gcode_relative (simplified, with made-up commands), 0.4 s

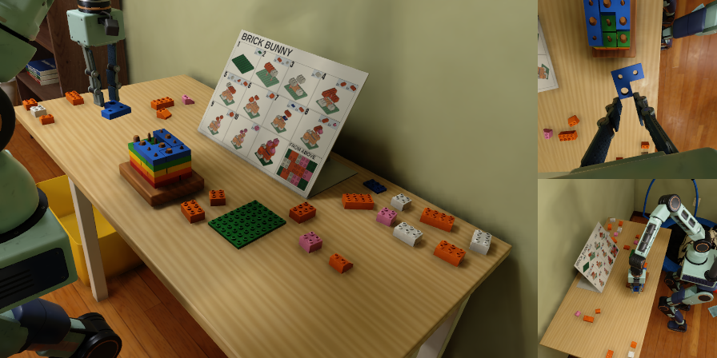R 346 365 160, -1 1 -100, -97 -24 0, 27. Base. Camera -1 -557 539, 59 61 -53, 75 -66 7

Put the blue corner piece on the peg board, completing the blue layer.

G91 G1 X-3.3 Y-29.1 Z0.1 A0.3 B-0.1 C17.5 S17.8
